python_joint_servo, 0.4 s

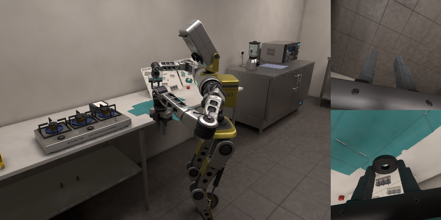R joints 91 84 -86 107 -112 100 -77, 385 -507 165, 6 -41 -91, 99 13 0, 40. L joints 54 72 -40 128 90 -108 102, 331 300 163, 0 0 -100, -77 63 0, 30. Torso joints 438. Base. Camera 311 1342 702, 0 -93 -37, -100 1 -3
right.servo_j([1.583, 1.467, -1.504, 1.869, -1.961, 1.746, -1.351])
right.gripper.move(0.040)
left.servo_j([0.941, 1.254, -0.707, 2.227, 1.578, -1.887, 1.779])
left.gripper.move(0.030)
torso.move(0.438)
base.move(0.000, 0.000, 0.000)

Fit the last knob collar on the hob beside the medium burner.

right.servo_j([1.582, 1.463, -1.504, 1.867, -1.961, 1.747, -1.349])
right.gripper.move(0.030)
left.servo_j([0.938, 1.261, -0.705, 2.231, 1.581, -1.883, 1.777])
base.move(0.000, 0.000, 0.122)
